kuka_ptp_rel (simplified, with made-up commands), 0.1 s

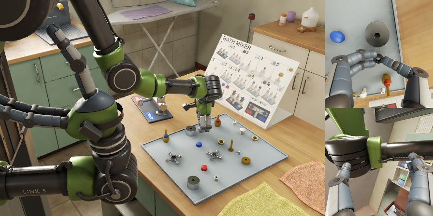R joints 2 -44 135 0 95 0, 77 -219 1464, -72 3 69, -69 2 -72, 126, tips 0 -75 146, 12 74 147, -12 74 147. L joints 16 12 63 -42 -71 -91, 502 413 884, 0 0 -100, -5 100 0, 10, tips 0 15 128, 12 -12 131, -12 -13 131. Torso joints 843. Base. Camera 220 -660 1666, 10 84 -53, 99 -11 0

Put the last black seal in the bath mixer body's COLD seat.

R: PTP_REL {A1 -0.05, A2 0.01, A3 0.00, A4 -0.01, A5 -0.01, A6 -0.05}
L: PTP_REL {A1 1.43, A2 -1.51, A3 4.57, A4 0.64, A5 -1.44, A6 -3.16}
L: GRIP(0.0)
